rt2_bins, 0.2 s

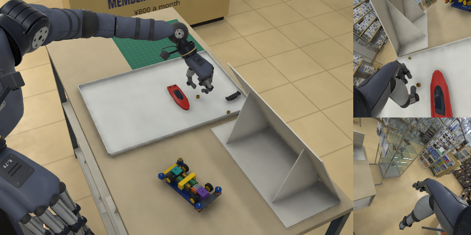R 472 -189 468, 0 0 -100, 100 0 0, 96, tips 15 -12 123, 21 106 124, 4 106 125, -13 107 122, -28 104 102. L 381 644 36, 0 0 -100, -98 17 0, 12, tips 17 -28 106, 18 -66 107, 6 -43 74, -10 -40 66, -22 -39 59. Base. Camera 789 -417 1010, -30 65 -70, 91 42 0

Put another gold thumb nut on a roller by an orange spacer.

0 128 128 128 128 128 128 0 128 128 128 128 128 128 128 128 128 128 128 128 128 128 128 128 128 117 128 128 128 224 128 128 128 128 128 128 128 128 128 128 128 128 128 128 128 128 128 128
